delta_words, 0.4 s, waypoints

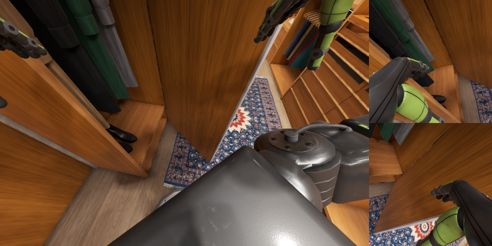R 193 106 257, 8 99 10, -48 -5 87, 96, tips 15 -12 123, 21 106 124, 4 106 125, -13 107 122, -28 104 102. L -256 104 175, 18 98 13, 14 11 -98, 96, tips 15 12 123, 21 -106 124, 4 -106 125, -13 -107 122, -28 -104 102. Camera 1337, 0 81 59, 100 0 0

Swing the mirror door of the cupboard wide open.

R left 3 down 41 away 121 tipaway 3 cw 1 tipright 2 L away 1 tipaway 0t500500500i500500500m500500500
